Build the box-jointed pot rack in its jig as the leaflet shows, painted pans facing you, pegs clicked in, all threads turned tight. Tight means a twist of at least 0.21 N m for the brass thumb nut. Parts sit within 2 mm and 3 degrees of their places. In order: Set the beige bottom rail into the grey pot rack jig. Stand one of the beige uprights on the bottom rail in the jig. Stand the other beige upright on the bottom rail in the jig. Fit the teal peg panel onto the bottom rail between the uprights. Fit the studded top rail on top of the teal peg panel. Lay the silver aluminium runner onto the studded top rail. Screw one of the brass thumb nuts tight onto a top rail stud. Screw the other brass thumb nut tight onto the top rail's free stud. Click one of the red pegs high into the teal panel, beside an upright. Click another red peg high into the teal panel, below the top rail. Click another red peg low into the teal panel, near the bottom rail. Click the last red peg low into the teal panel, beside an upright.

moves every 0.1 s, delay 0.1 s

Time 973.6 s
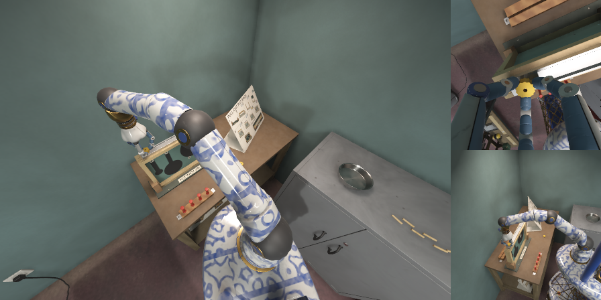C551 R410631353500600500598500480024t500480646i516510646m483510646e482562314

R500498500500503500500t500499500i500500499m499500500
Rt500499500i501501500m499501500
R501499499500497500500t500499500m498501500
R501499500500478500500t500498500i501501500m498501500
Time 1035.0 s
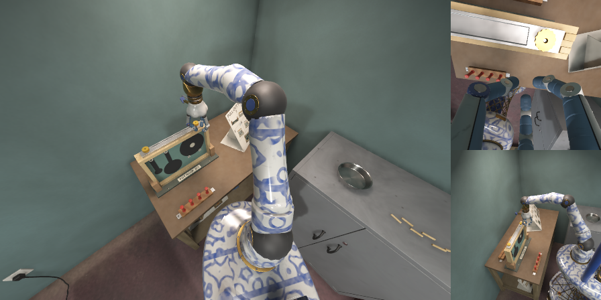C551 R469625383500600500594500534026t500479647i518510646m482510646e521549321

R502498497 B464481500
B464481500
B470485500
B482491500
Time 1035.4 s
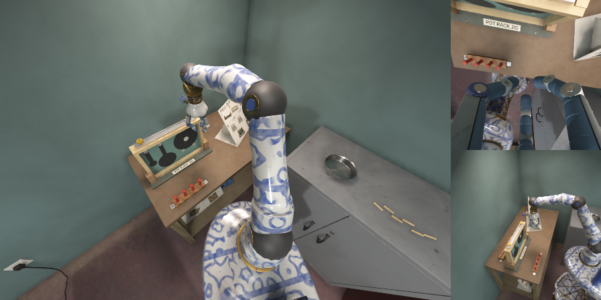C551 R469624383499600500594500534026t500479647i518511646m482510646e521549321

hold
hold
hold
R501499499
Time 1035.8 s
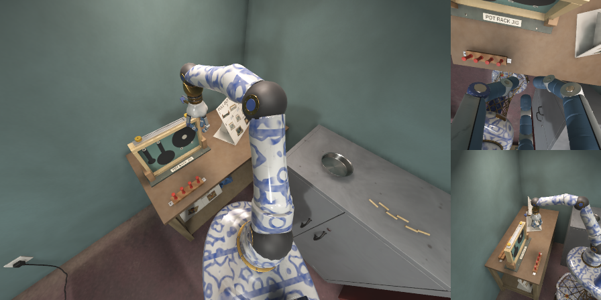C551 R469625383500600500594500534026t500479647i518511646m482510646e521549320

hold
hold
R498512493500493500500
R496525486500486500500
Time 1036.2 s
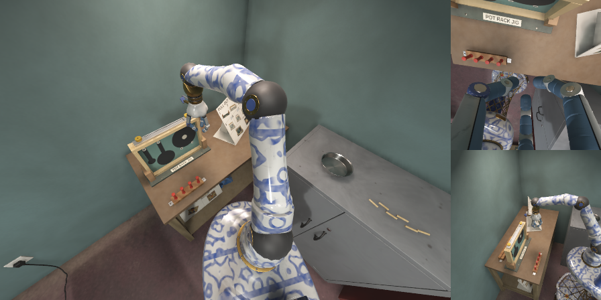C551 R469625382499600500593500536026t500479647i518511646m482510646e521549320

R494534481500481500500
R493539478500478500500
R493540477500477500500
R493540477500476500500e502506507
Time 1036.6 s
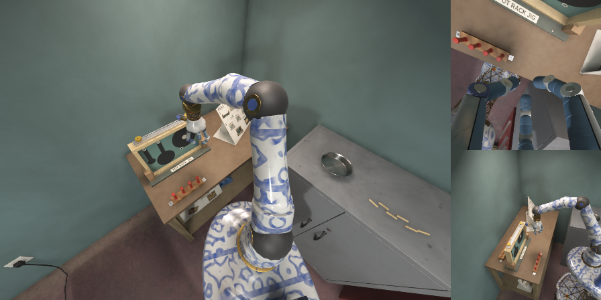C551 R466641373500600500578500562026t500479647i518511646m482510646e522549320

R493541477500476501500e502508510
R493541478500477501500e498509510
R493541477500477500500e495511511
R493540477500477500500
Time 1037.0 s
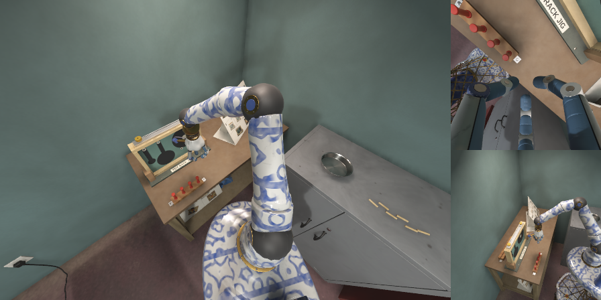C551 R463660363500600500551500586026t500479647i518511646m482510646e521552324

R493540477500477500500
R494539478500477500500
R495534481500481500500
R496525486500485501500
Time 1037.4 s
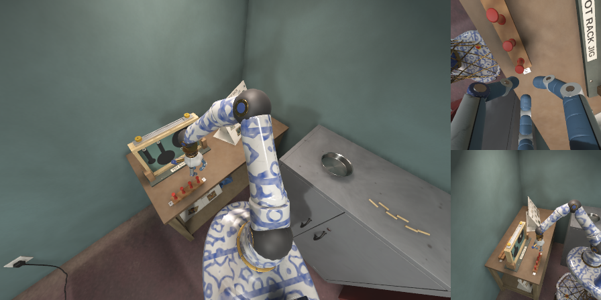C551 R460677353500600500518500598026t500479647i518511646m482510646e517558329

R498513492500492501500
hold
R500500500500500500500
hold
R500501501
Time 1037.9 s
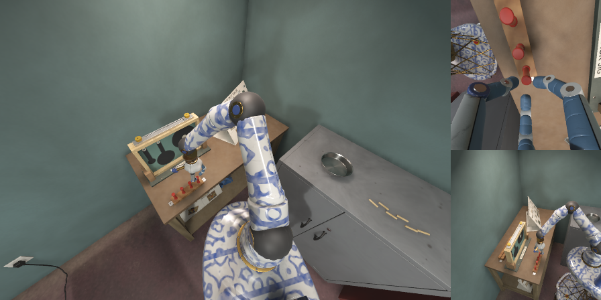C551 R459683350499600500508500600026t500479647i518511646m482510646e514561331

R500509501
R500519501e496513509
R500523501
R500523501
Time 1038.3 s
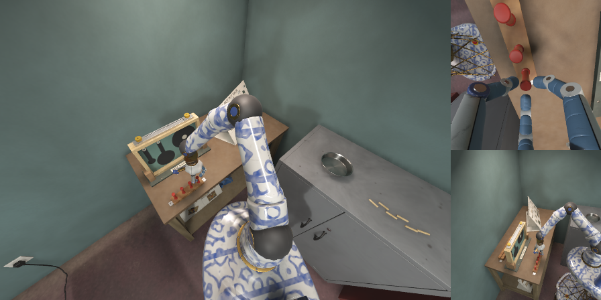C551 R459687350499600500508500600026t500479647i518511646m482510646e513564334

R500519500
R500514499
R500507500
hold
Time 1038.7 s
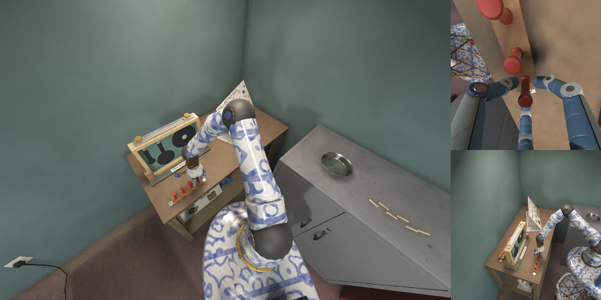C551 R459696350499600500508500600026t500479647i518511646m482510646e510569336

hold
Rt500503500i498499500m502499500
Rt500505500i496498500m504498500
Rt500505500
Rt500505500i496498500m504498500
Rt500505500i496498500m504498500
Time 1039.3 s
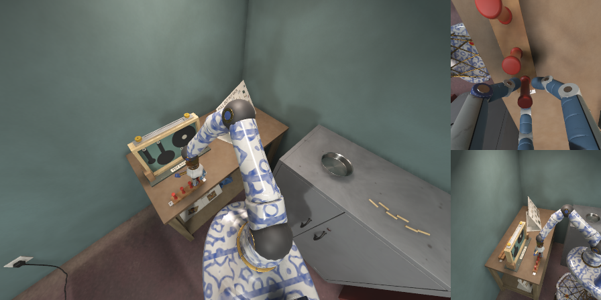C551 R459696350499600500508500600019t500484647i516509646m485509646e509570336

Rt500505500i496498500m504498500
Rt500505500i496497500m504498500
Rt500501499i499499499m501499499
Rt500510494i488493492m512493492
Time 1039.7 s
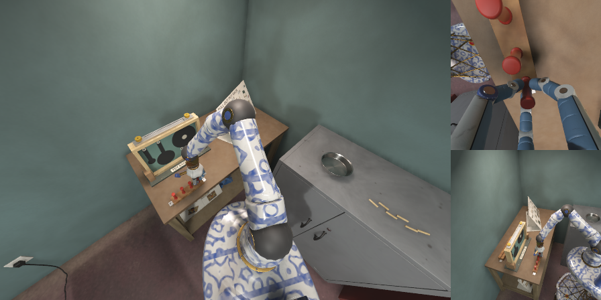C551 R459696350499600500508500600011t500488647i512507647m488507647e509570336

Rt500519488i477487483m523486483
R500499500t500524484i471483476m529483476
R500491500t500523485i472484478m528484478
R500483500
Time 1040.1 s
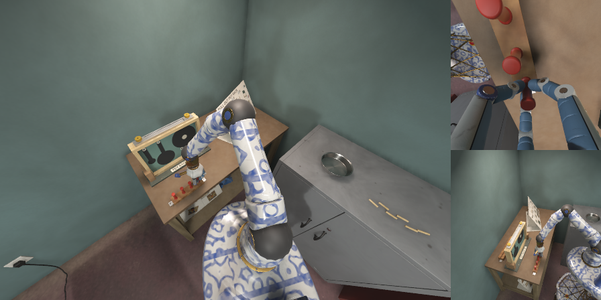C551 R459695350499600500508500600007t500490645i511506645m489506645e510569336

R501478500t500522486
R501477499
R500485499
hold
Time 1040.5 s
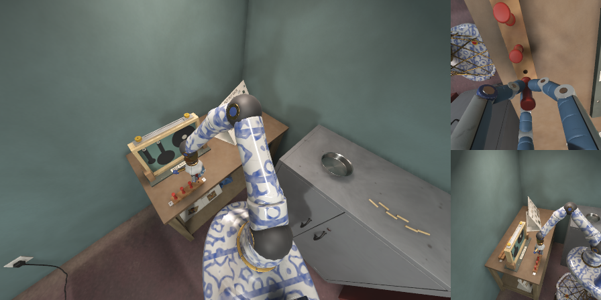C551 R459686350499600500508500600007t500490645i511506645m489506645e513564333

hold
hold
hold
Re492495494
Re482490487
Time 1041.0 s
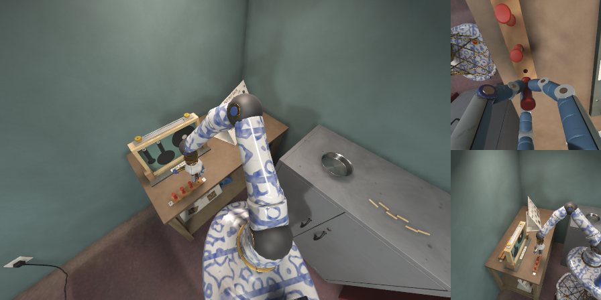C551 R459686350499600500508500600007t500490645i511506645m489506645e513563333

Re478489483
Re478490483
R500499499499500500500e479492483
Re482494485
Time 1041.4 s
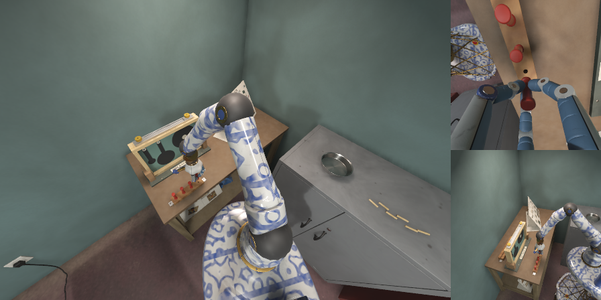C551 R459686351499600500508500600007t500490645i511506645m489506645e504559326

hold
R500500500
hold
hold
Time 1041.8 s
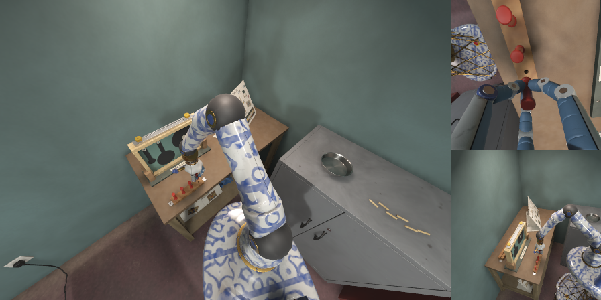C551 R459686350499600499508501600007t500490645i511506645m489506645e500557322

R493492503508498504500
R485484505517496508500
R479478505522494510500
R476477506525494511500
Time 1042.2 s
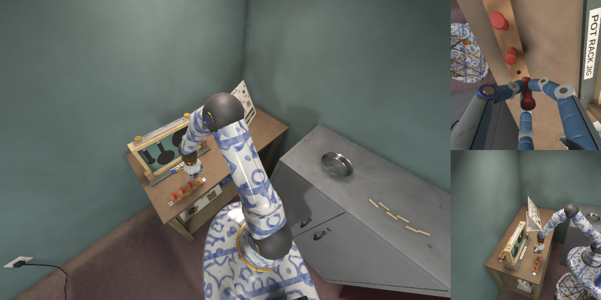C551 R457684352495600508506492600007t500490645i511506645m489506645e498553316

R476479505523494511500
R477481502520494510500
R477483503520495509500e453513434
R472482503524495510500
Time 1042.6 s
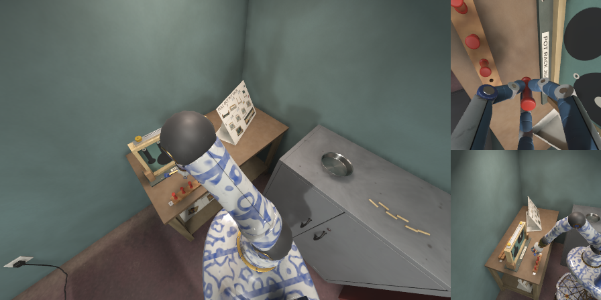C551 R445673355475588541500458591007t500490645i511506645m489506645e481549291

R467481503527494512500
R464480502528493513500
R464481502529493513500i471485478m529485478
R464483502529493513500
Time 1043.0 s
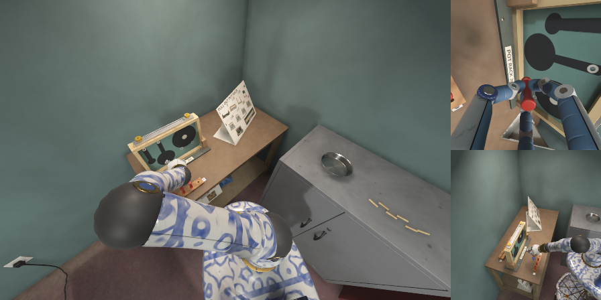C551 R430664357457562566503428570007t500490645i511506645m489506645e462563263

R464483501529493513500
R464484502528493513500e482577464
R466486502527493512500
R471488501523494511500
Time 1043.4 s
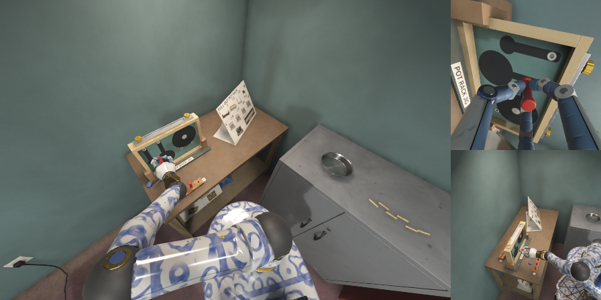C551 R414655357441522577513408536007t500491645i511507645m489507645e451592244

R480492501517496508500
R490497501509498504500
R497500500
hold
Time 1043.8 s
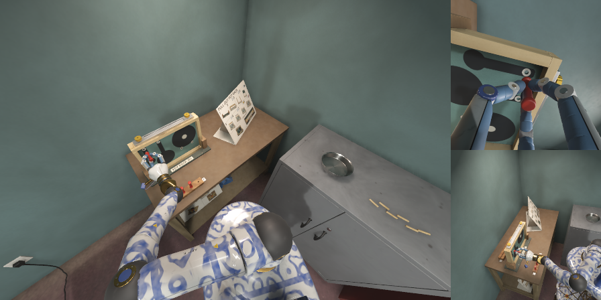C551 R404650357434495575522403514007t500491645i511507645m489507645e449610241

hold
R494500507500500501500
R489500513
R489500514
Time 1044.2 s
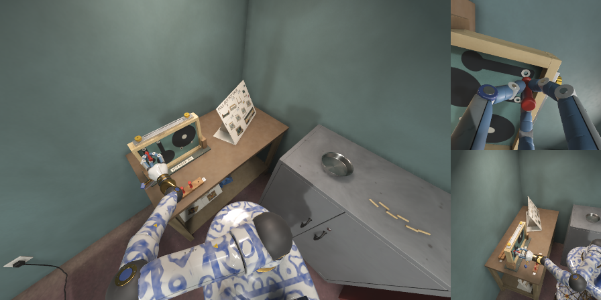C551 R403650358434494575523404513007t500491645i511507645m489507645e449611242

R492500510
R496500505
hold
hold
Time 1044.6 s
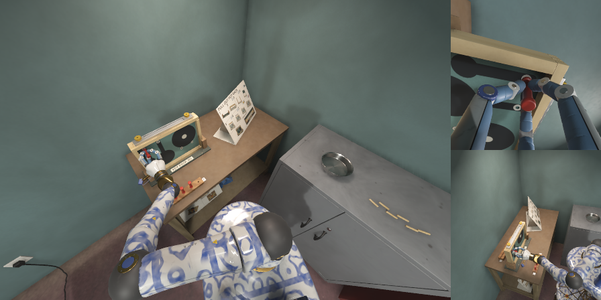C551 R399650362434494575523404513007t500491645i511507645m489507645e448612246

R498500503e499505501
R496500505e499503504
R495500506e498502505
R494500507
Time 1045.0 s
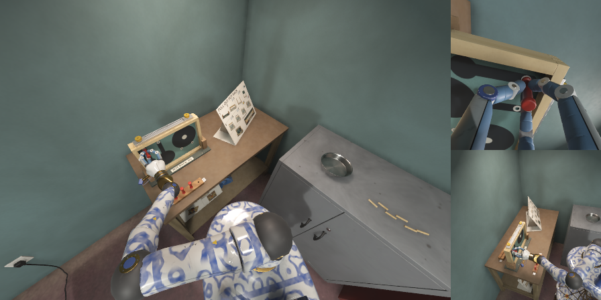C551 R399651363434494575523404513007t500491645i511507645m489507645e447614247

R493500508
R494500508
R494500507t500520488
Rt500521486i472483478m528483478
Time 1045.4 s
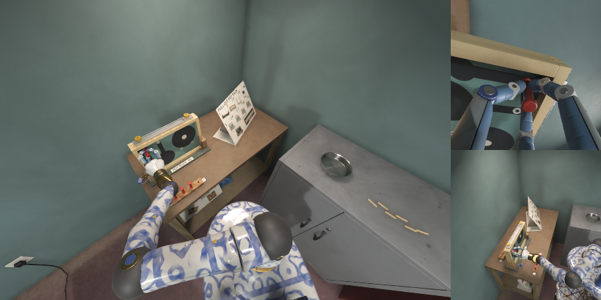C551 R397651365434494575523404513007t500491645i511507645m489507645e447614249

R497500504
R499500501
R501500499
R503500497
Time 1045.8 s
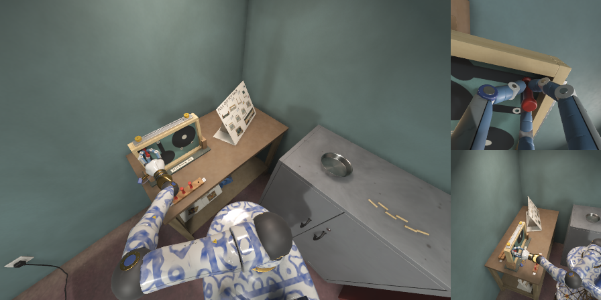C551 R398651364434494575523404513007t500491645i511507645m489507645e447614248

hold
R501500499
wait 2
Rt500511494i485491491m515491491
Rt500501500i499500500m501500500
